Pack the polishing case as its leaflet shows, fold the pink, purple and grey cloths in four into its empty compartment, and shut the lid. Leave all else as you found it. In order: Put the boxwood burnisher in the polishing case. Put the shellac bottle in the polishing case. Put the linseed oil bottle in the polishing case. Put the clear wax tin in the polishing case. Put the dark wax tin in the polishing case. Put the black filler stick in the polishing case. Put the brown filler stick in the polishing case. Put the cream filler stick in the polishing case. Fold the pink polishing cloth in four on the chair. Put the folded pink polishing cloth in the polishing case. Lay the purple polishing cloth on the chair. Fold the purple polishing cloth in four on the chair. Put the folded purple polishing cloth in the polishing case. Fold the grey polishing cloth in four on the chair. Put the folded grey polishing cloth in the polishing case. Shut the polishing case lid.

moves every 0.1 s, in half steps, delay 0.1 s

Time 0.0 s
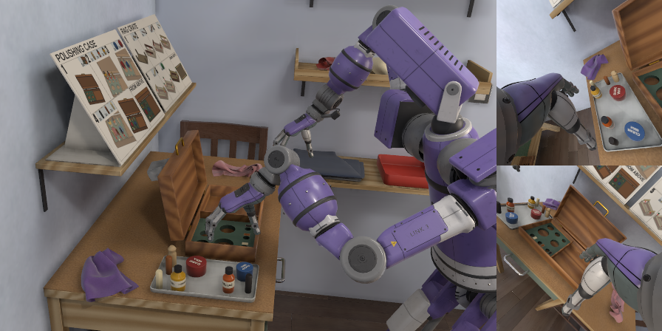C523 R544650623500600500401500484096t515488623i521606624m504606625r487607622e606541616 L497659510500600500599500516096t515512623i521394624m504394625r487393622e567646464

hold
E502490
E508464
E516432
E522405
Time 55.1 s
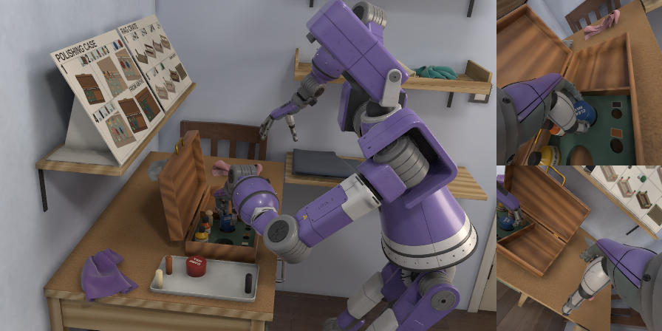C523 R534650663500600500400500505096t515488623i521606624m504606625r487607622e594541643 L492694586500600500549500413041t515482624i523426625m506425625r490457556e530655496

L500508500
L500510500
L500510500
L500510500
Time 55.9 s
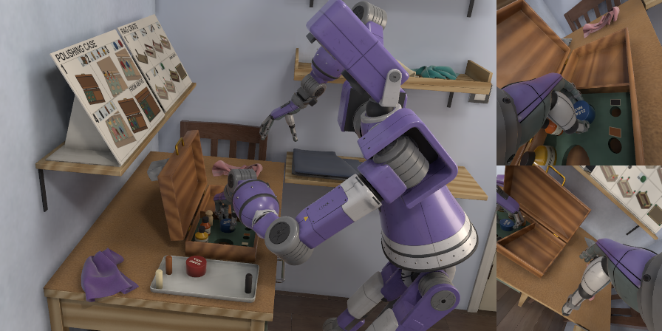C523 R534650663500600500400500505096t515488623i521606624m504606625r487607622e594541643 L492698586500600500549500413041t515482624i523426625m506425625r490457556e531656496

hold
L500502500
hold
hold
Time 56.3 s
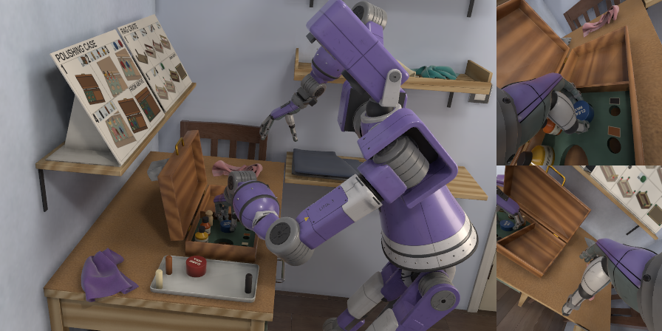C523 R534650663500600500400500505096t515488623i521606624m504606625r487607622e594541643 L492698587500600500549500413041t515482624i523426625m506425625r490457556e531656496

Lt500494499i500503499m500503499
Lt499500500i500501500m500501500
Lt500501500i500499500m500499500
Lt500501500i500498500m500498500
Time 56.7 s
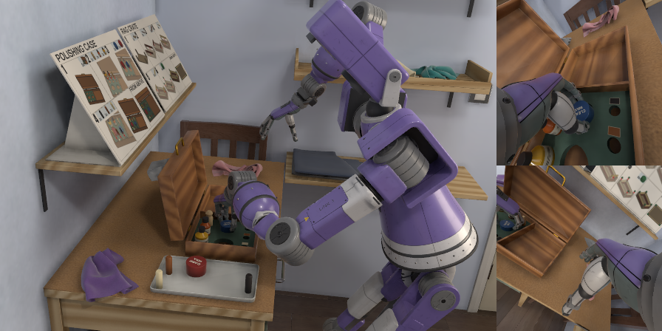C523 R534650663500600500400500505096t515488623i521606624m504606625r487607622e594541643 L492698587500600500549500413045t515484624i524425625m506424625r490457556e531656496

Lt500502500i500497500m500498500
Lt500502500i500497500m500497500
Lt500505500i500494500m500495500r500501504
Lr500502506
Lm500497500r500503507
Lr500501505
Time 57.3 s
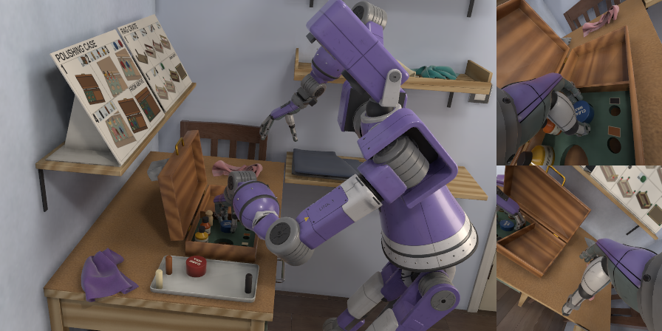C523 R534650663500600500400500505096t515488623i521606624m504606625r487607622e594541643 L492698586500600500549500413055t514488624i524419625m506418625r490459561e531656496

Lr500500504
hold
hold
L500494500
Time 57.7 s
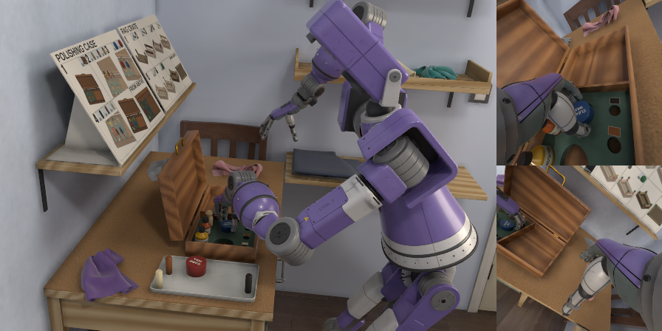C523 R534650663500600500400500505096t515488623i521606624m504606625r487607622e594541643 L492698586500600500549500413056t514489624i524418625m506418625r490459566e531656496

L500484500
L500468500
L500456500
L500448500
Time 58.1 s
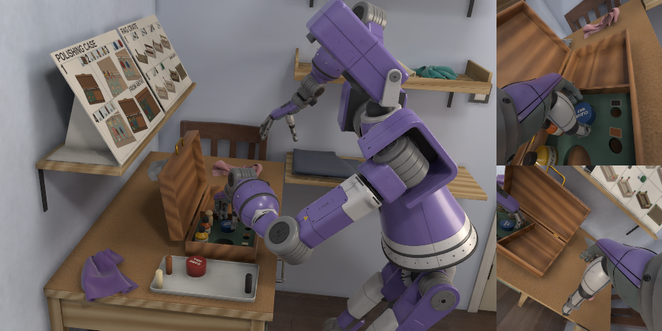C523 R534650663500600500400500505096t515488623i521606624m504606625r487607622e594541643 L492694586500600500549500413056t514489624i524418625m506418625r490459566e530654496

L500446498i500499500
L500456490
L496464476t500502500i500498500m500498500
L493478454e493486460
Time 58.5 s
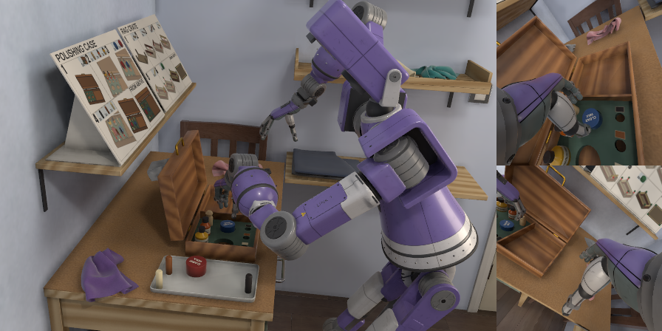C523 R534650663500600500400500505096t515488623i521606624m504606625r487607622e594541643 L492683585500600500549500413057t515489624i524417625m506418625r490459566e527651494

L491492434i500498500m500497500
L489498426t501502500i500498500
L489498426i500498500m500498500
L489500428t500503500i500498500m500498500
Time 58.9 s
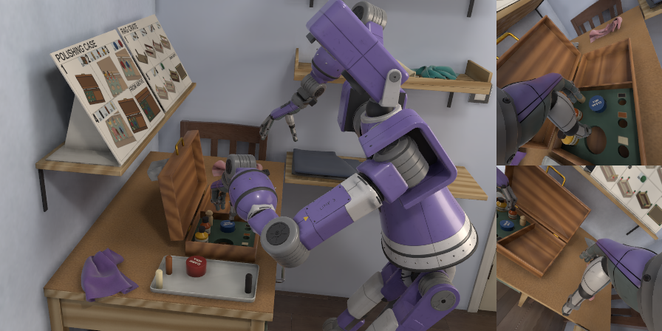C523 R534650663500600500400500505096t515488623i521606624m504606625r487607622e593541643 L489681571500600500549500413062t515491624i524415625m506415625r490459566e528650481

L487500426498500500500i500498500m500498500
L481500428t500503500i500497500m500497500
L475500428500498500500
L467500427500494498500t500503500i500497500m500497500
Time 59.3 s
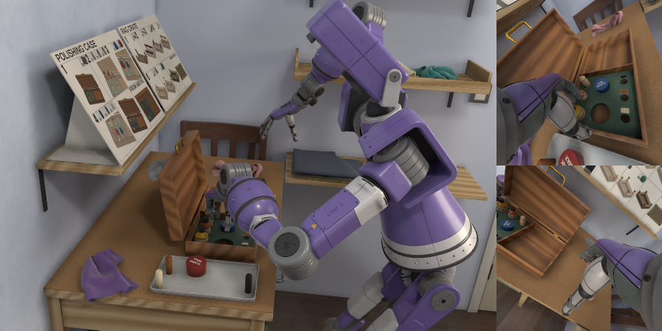C523 R534650663500600500400500505096t515488623i521606624m504606625r487607622e593541643 L485681555499600500549500413067t515494624i524412625m507412625r490459566e532648468

L461502427500492498500
L455504427500492500500t500503500i500497500m500497500
L453506431500492500500
L465512449500492500500t500502500
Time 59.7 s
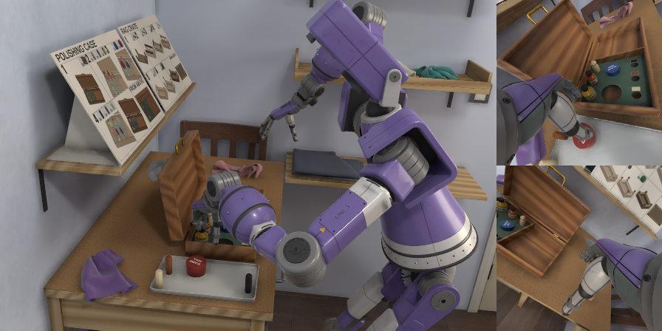C523 R534650663500600500400500505096t515488623i521606624m504606625r487607622e594541643 L477681539500600500554500416074t515497624i524409625m507409625r490459566e534645461

L479520470
L490528486
L496528496
L500530500
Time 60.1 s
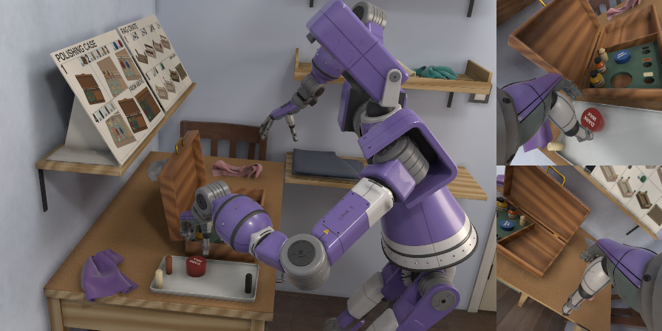C523 R534650663500600500400500505096t515488623i521606624m504606625r487607622e594541643 L472686533500600500556500417076t515499624i524408625m507408625r490459566e536646460

L500532500
L500534500
L500532500
L500530500
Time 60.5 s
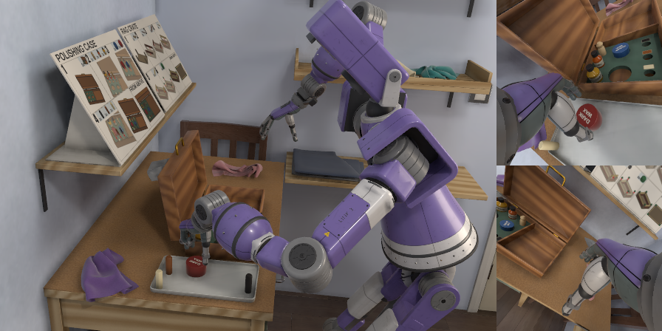C523 R534650663500600500400500505096t515488623i521606624m504606625r487607622e594541643 L472693533500600500556500417076t515499624i524408625m507408625r490459566e537649461

L500528500
L500522500
L500514500
hold
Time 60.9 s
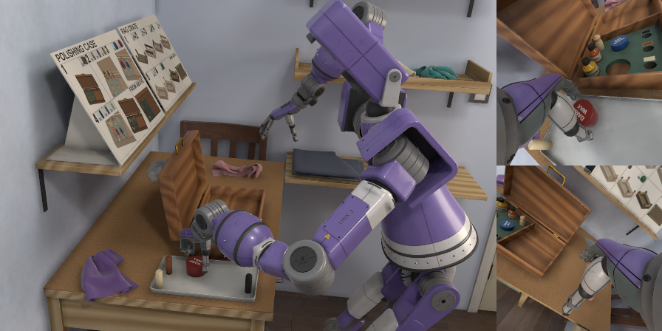C523 R534650663500600500400500505096t515488623i521606624m504606625r487607622e594541643 L472698533500600500556500417076t515499624i524408625m507408625r490459566e538650462

hold
hold
Lt500494500i500505500m500505500
hold
Li500505500m500505500
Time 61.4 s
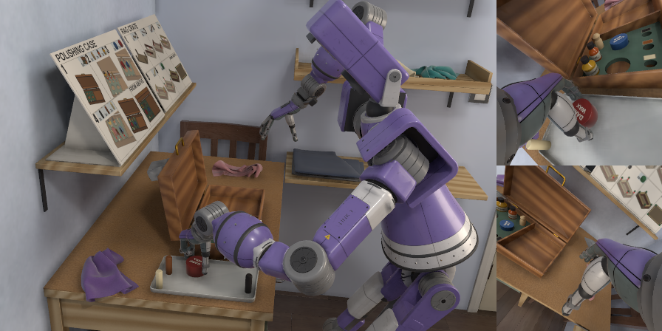C523 R534650663500600500400500505096t515488623i521606624m504606625r487607622e594541643 L472699533500600500556500417070t515496624i524411625m507411625r490459566e538650462

Lt500495500i500505500m500505500
Lt500495500i500505500m500505500
Lt500495500i500505500m500505500
Lt500495500i500505500m500505500
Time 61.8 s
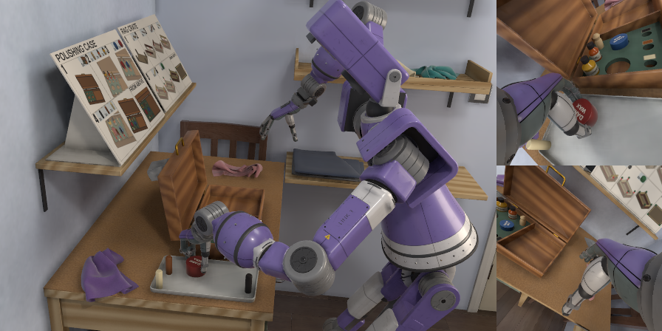C523 R534650663500600500400500505096t515488623i521606624m504606625r487607622e594541643 L472699533500600500556500417058t515490624i524417625m507417625r490459566e538650462

Lt500496500i500505500m500505500
Lt500501500i500505500m499500500
Lt500497500i500501500m500501500
Lt500490499i499502500m500504499r500500498
Lt501484498i499505499m500507498r500500497
Li499506499
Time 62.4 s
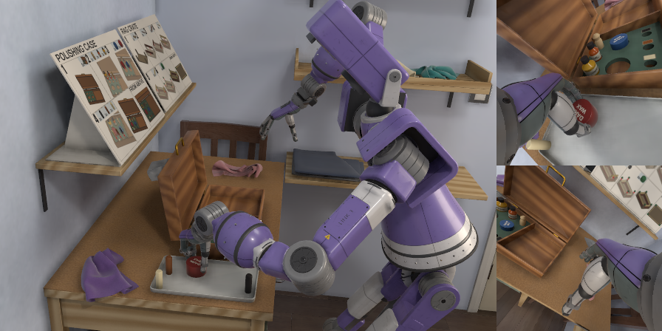C523 R534650663500600500400500505096t515488623i521606624m504606625r487607622e594541643 L472699533500600500556500417052t515487624i524421625m506420625r490459565e538650462

Lt501485498i500508499m500508498r500500497
Lm500508499r500500497
hold
Lr500500497
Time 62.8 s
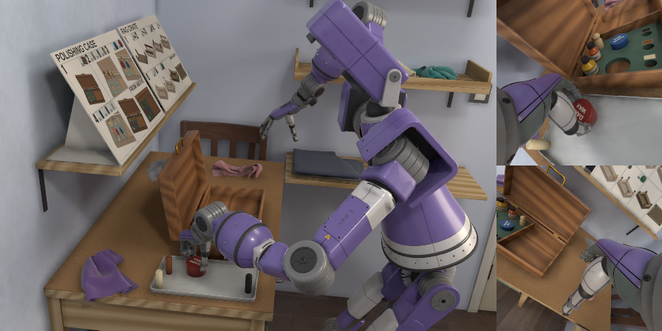C523 R534650663500600500400500505096t515488623i521606624m504606625r487607622e594541643 L472699533500600500556500417051t515486624i524421625m506420625r490459561e538650462

L500496500
L500490500
L500480500r500499498
L500468500
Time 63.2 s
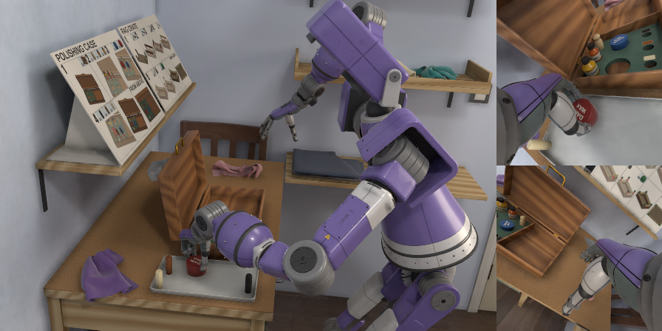C523 R534650663500600500400500505096t515488623i521606624m504606625r487607622e594541643 L472697533500600500556500417051t515487624i524421625m506420625r490459558e538650461

L500458500e490480490
L500452500r500499499
L504456502
L508462508
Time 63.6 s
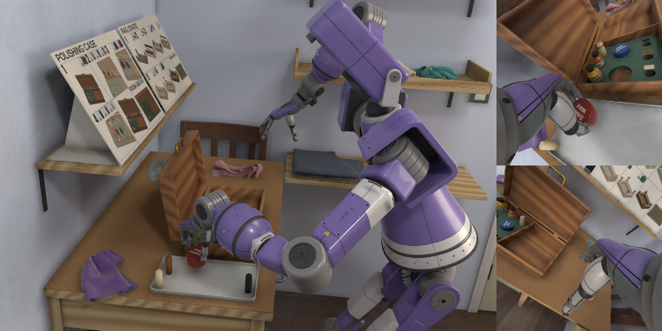C523 R534650663500600500400500505096t515488623i521606624m504606625r487607622e594541643 L472688533500600500556500417051t515487624i524421625m506420625r490458556e536646459

L520472520
L535486537
L547496549
L547498553
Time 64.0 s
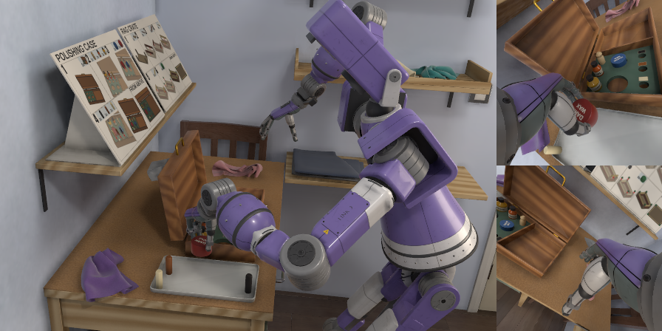C523 R534650663500600500400500505096t515488623i521606624m504606625r487607622e594541643 L478683539500600500556500417051t515487624i524421625m506420625r490457556e536647461

L543500559
L533500563
L525500566
L517500568
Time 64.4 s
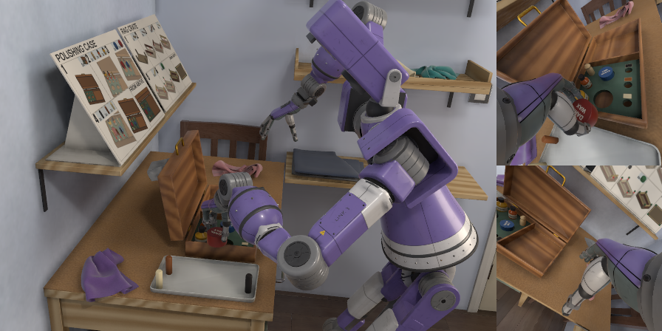C523 R534650663500600500400500505096t515488623i521606624m504606625r487607622e594541643 L487683552500600500556500417051t515487624i524421625m506420625r490457556e534651469

L513504562
L509512544
L506520526
L502526512
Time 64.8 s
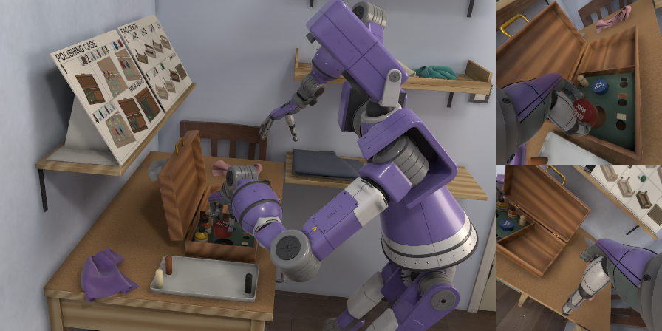C523 R534650663500600500400500505096t515488623i521606624m504606625r487607622e594541643 L489685563500600500556500417051t515487624i524421625m506420625r490457556e532653477

L500528504
L500528502
L500524500
L502516500
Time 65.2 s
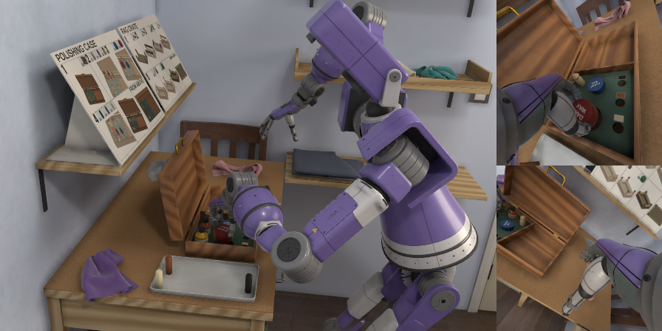C523 R534650663500600500400500505096t515488623i521606624m504606625r487607622e594541643 L490691564500600500556500417051t515487624i524421625m506420625r490457556e534655477

L500508500
L500504500
hold
hold
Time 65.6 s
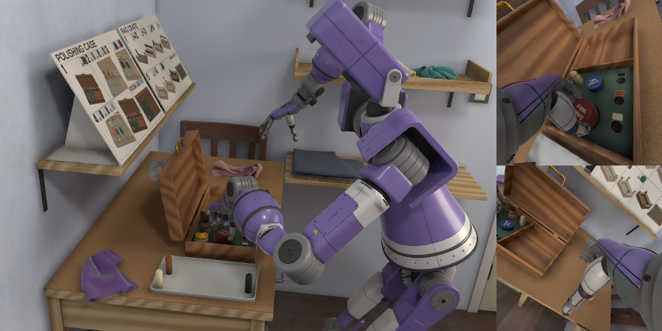C523 R534650663500600500400500505096t515488623i521606624m504606625r487607622e594541643 L490693564500600500556500417051t515487624i524421625m506420625r490457556e535656477

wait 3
L500500500
L500502500
hold
L498504500
L498506500
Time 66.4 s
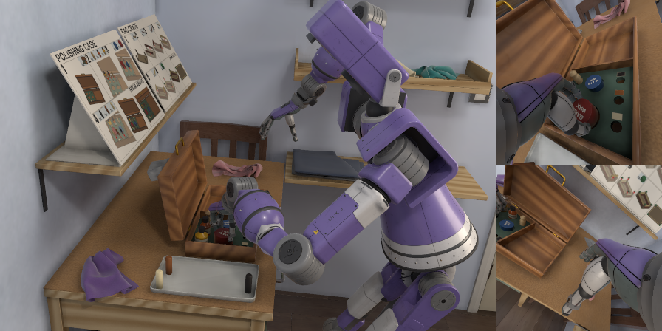C523 R534650663500600500400500505096t515488623i521606624m504606625r487607622e594541643 L489694564500600500556500417051t515487624i524421625m506420625r490457556e535656477

L500508500
L502508500
L502508500
L500510500
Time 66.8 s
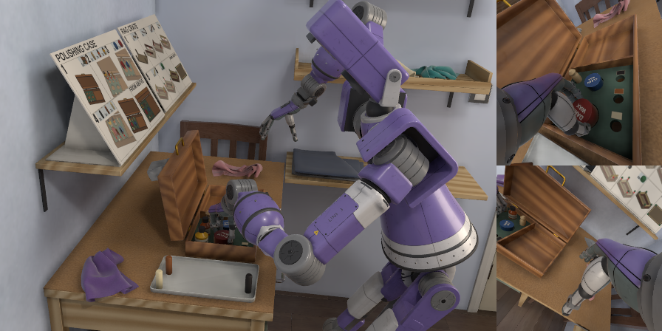C523 R534650663500600500400500505096t515488623i521606624m504606625r487607622e594541643 L490696564500600500556500417051t515487624i524421625m506420625r490457556e535657477

L500510500
L500508500
L500508500
L500506500
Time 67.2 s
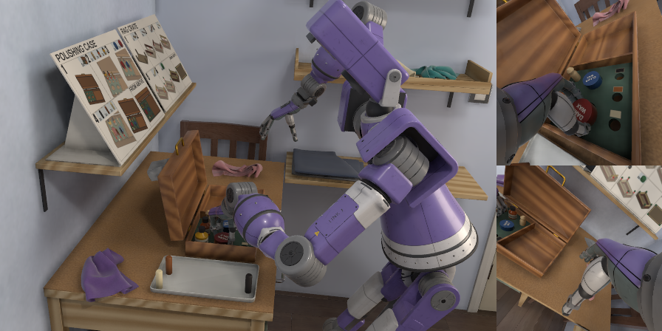C523 R534650663500600500400500505096t515488623i521606624m504606625r487607622e594541643 L490698564500600500556500417051t515487624i524421625m506420625r490457556e536657478

L500504500
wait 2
Lt501489499i499506500m500506499
Lt500496500i500502500m500502500
Lt500501500i500499500m500499500
Lt500501500i500499500m500499500
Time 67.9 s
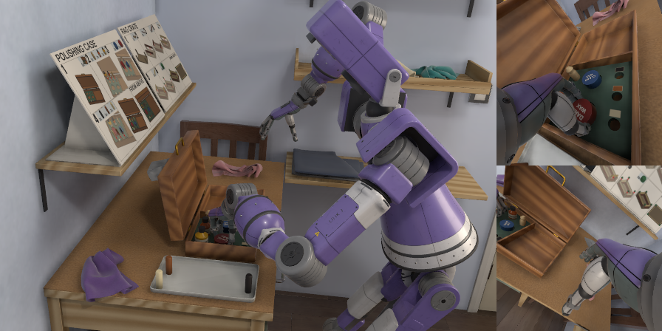C523 R534650663500600500400500505096t515488623i521606624m504606625r487607622e594541643 L490698564500600500556500417054t515489624i524420625m506419626r490457556e536657478

Lt500502500i500498500m500498500
Lt500502500i500498500m500498500
Lt500505500i500494500m500495500r500501501
Lt500504500r500501505
Lt500502500r500502506
Li499499500r500502506
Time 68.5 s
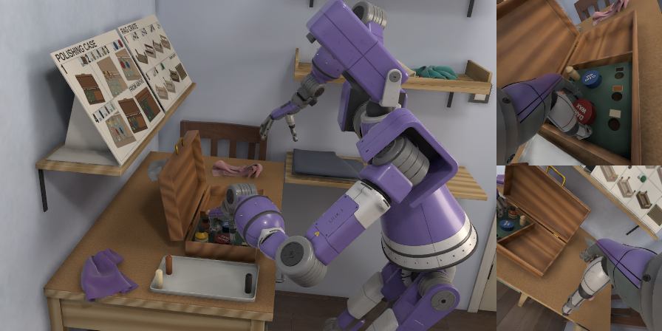C523 R534650663500600500400500505096t515488623i521606624m504606625r487607622e594541643 L490698564500600500556500417064t515493624i524414626m506414626r490459560e536657478

Lr500501505
hold
hold
L500492500r500500501
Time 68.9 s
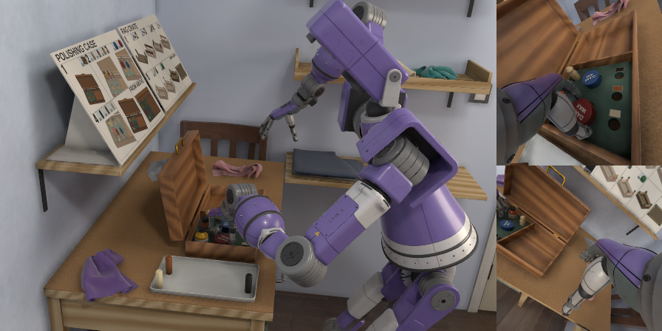C523 R534650663500600500400500505096t515488623i521606624m504606625r487607622e594541643 L490698564500600500556500417064t515493624i523414626m506413626r490460565e536657478

L500482500
L500468500e486486496
L500456500e482480496
L500450498
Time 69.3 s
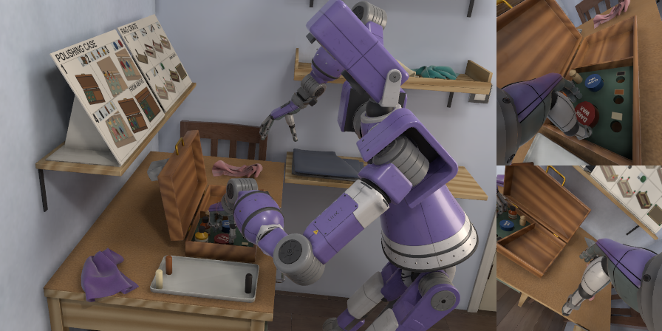C523 R534650663500600500400500505096t515488623i521606624m504606625r487607622e593541643 L490692564500600500556500417064t515493624i523414626m506413626r490460566e534655477

L500448496t500498500i500502500m500502500
L508462478500498500500t500495500
L517472456t500498500m500502500
L525488434500496498500t500499500
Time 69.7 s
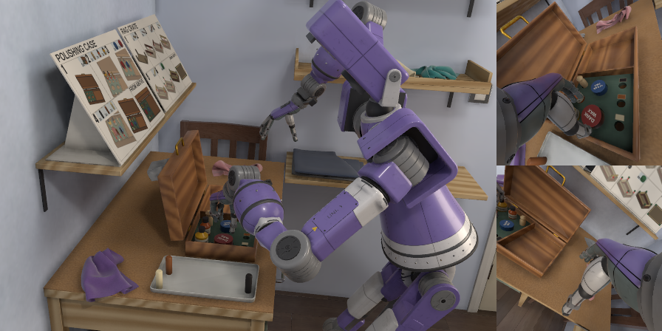C523 R534650663500600500400500505096t515488623i521606624m504606625r487607622e594541643 L491683559499600500557501418059t515490624i523415626m506415626r490460566e533652472

L529498423t500495500i500503500m500503499r500500499
L533502421500496500500t500498500i500502500m500502500r500499500
L534500417t500495500i500505500m500505500r500500501
L532500417498496500500t500496500i500505500m500505500r500500501
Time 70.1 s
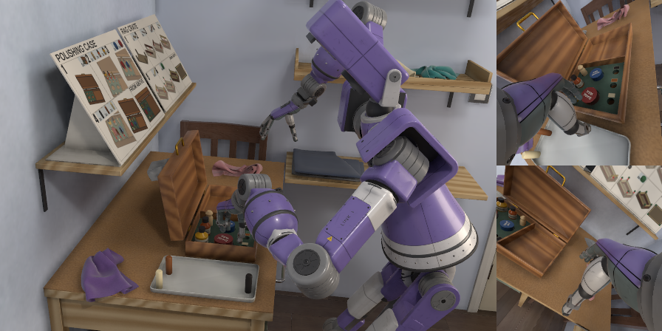C523 R534650663500600500400500505096t515488623i521606624m504606625r487607622e593541643 L498682542499600500559501419053t515487624i523418626m506418625r490460566e543650455

L531500419500496498500t500496500i500505500m500505500
L533502419500496498500t500496500i500505500m500505500
L531502419500496498500t500496500i500505500m500505500
L529504423500496500500i500505500m500505500
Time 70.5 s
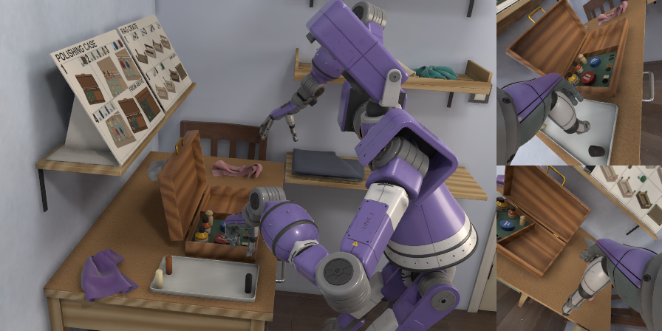C523 R534650663500600500400500505096t515488623i521606624m504606625r487607622e593541643 L505682524500600501562501421041t515481624i523425626m506425625r490460566e555643439

L527510428498496500500t500496500i500505500m500504500
L519516456t500499500i500501500m501500500
L508522480t500496499i500503499m500502499r500500499
L502528494t500499500i500501500m500501500r500500499
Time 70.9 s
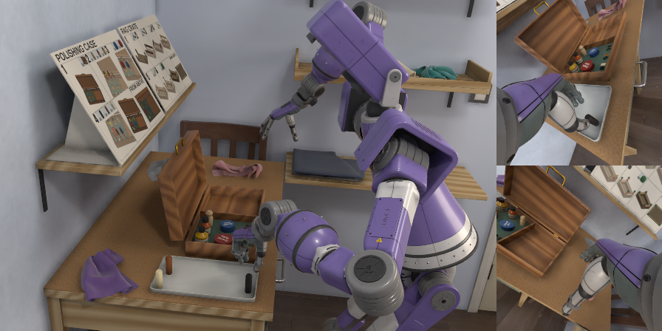C523 R534650663500600500400500505096t515488623i521606624m504606625r487607622e594541643 L509686513500600500563500422035t515478624i523429625m507428625r490460566e564636431

L500530498t500498500i500502500
L500532500t500493499i500504499m500503499r500500498
L500530500t500499500i500499500m500501500r500500501
L500522500i500498500r500500501
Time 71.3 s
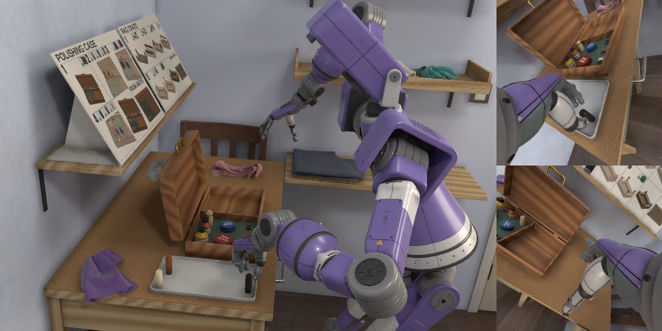C523 R534650663500600500400500505096t515488623i521606624m504606625r487607622e594541643 L509692513500600500563500422027t516473624i523432625m506431624r490460565e565638432

L500514500m500499501
hold
L500502500t500501500
hold
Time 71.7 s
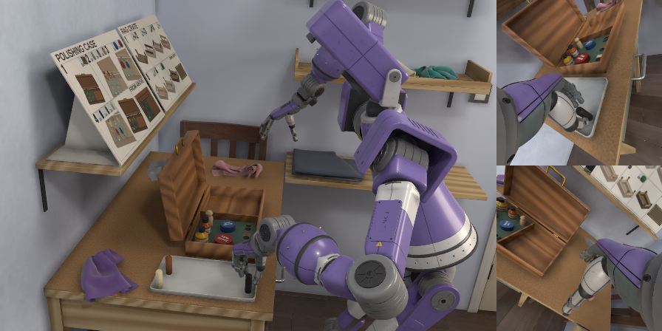C523 R534650663500600500400500505096t515488623i521606624m504606625r487607622e594541643 L509694513500600500563500422032t515476624i523430625m506430625r490460566e565639433

hold
Lt500496500i500504500m500505500
hold
Lt500496500i500504500m500505500
Lt500497500i500504500m500505500
Lt500497500i500504500m500505500
